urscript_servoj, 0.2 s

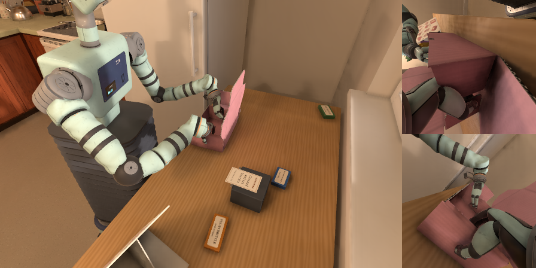R joints 52 27 -55 93 78 -57 -1, 450 59 830, 5 17 -98, 23 96 18, 40, tips 13 13 104, 18 65 105, 3 67 105. L joints 14 13 14 103 78 -92 -84, 502 265 808, 70 7 -71, 1 99 10, 0, tips 15 -33 101, 17 -43 102, 4 -45 102. Torso joints 247. Base. Camera 621 -710 1497, -20 75 -63, 97 24 -2
servoj([0.9002, 0.4656, -0.9625, 1.6267, 1.3627, -0.9977, -0.0181]) # right
rq_move(128) # right
set_thumb([0.013, 0.013, 0.104]) # right
set_index([0.018, 0.065, 0.105]) # right
set_middle([0.003, 0.067, 0.105]) # right
servoj([0.2398, 0.2238, 0.2414, 1.7894, 1.3583, -1.6106, -1.4727]) # left
rq_move(255) # left
set_thumb([0.015, -0.033, 0.101]) # left
set_index([0.017, -0.043, 0.102]) # left
set_middle([0.004, -0.045, 0.102]) # left
set_torso([0.247])
set_base([0.000, 0.000, 0.0000])

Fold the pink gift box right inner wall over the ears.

servoj([0.8905, 0.4638, -0.9644, 1.6161, 1.3610, -0.9845, -0.0382]) # right
rq_move(170) # right
set_thumb([0.014, 0.023, 0.103]) # right
set_index([0.018, 0.059, 0.105]) # right
set_middle([0.003, 0.063, 0.105]) # right
servoj([0.2378, 0.2136, 0.2470, 1.7734, 1.3531, -1.5876, -1.5105]) # left
set_thumb([0.018, -0.050, 0.093]) # left
set_index([0.016, -0.030, 0.095]) # left
set_middle([0.004, -0.043, 0.101]) # left
set_base([0.000, 0.000, -0.0001])
